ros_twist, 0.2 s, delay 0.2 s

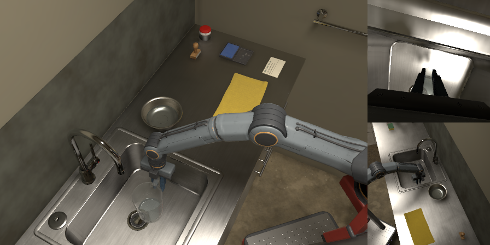R 399 665 807, -6 5 -100, -65 -76 0, 22. Camera -323 758 2158, 59 -17 -79, -29 -96 -2

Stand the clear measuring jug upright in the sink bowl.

twist: {linear: {x: 0.000, y: 0.000, z: 0.000}, angular: {x: 0.00, y: 0.00, z: 0.00}}
gripper: {position: 0.060}
